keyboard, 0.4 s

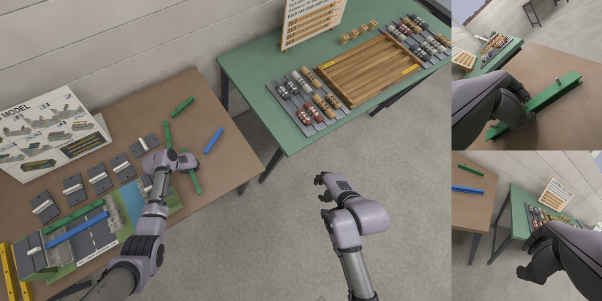R 330 726 135, 0 100 0, 0 0 100, 33, tips 15 23 124, 23 71 126, 5 71 125, -11 40 66, -27 38 59. L -157 915 258, 0 100 0, -92 0 -40, 14, tips 15 -30 124, 22 -60 125, 5 -57 126, -11 -40 66, -27 -38 59. Base. Head 0 69. Camera 935, 0 93 36, 100 0 0

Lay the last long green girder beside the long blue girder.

L> r40 q4 x8 thumb 0 -6 -2 index 0 3 0 middle 0 3 -1
